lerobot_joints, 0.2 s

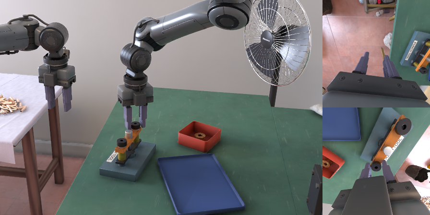R joints 43 17 -90 77 -62 -39 -80, 340 -53 104, 0 0 -100, -64 76 1, 34. L joints -15 6 -7 104 -66 -86 -106, 284 167 154, 0 0 -100, 0 -100 0, 42. Torso joints 699. Base. Camera -756 -457 702, 87 26 -42, 30 -95 3
{"right_j1.pos": 42.6, "right_j2.pos": 17.1, "right_j3.pos": -90.1, "right_j4.pos": 77.2, "right_j5.pos": -61.5, "right_j6.pos": -39.3, "right_j7.pos": -80.4, "right_grip.pos": 36, "left_j1.pos": -15.1, "left_j2.pos": 5.9, "left_j3.pos": -6.6, "left_j4.pos": 104.0, "left_j5.pos": -66.1, "left_j6.pos": -85.8, "left_j7.pos": -105.9, "left_grip.pos": 45, "t1.pos": 699.0, "forward.pos": 0.0, "left.pos": 0.0, "turn_left.pos": 0.0}

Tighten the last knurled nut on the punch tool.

{"right_j1.pos": 42.6, "right_j2.pos": 17.1, "right_j3.pos": -90.1, "right_j4.pos": 77.2, "right_j5.pos": -61.5, "right_j6.pos": -39.4, "right_j7.pos": -80.3, "right_grip.pos": 18, "left_j1.pos": -15.1, "left_j2.pos": 5.9, "left_j3.pos": -6.6, "left_j4.pos": 104.0, "left_j5.pos": -66.1, "left_j6.pos": -85.8, "left_j7.pos": -105.9, "left_grip.pos": 45, "t1.pos": 699.0, "forward.pos": 0.0, "left.pos": 0.0, "turn_left.pos": 0.0}
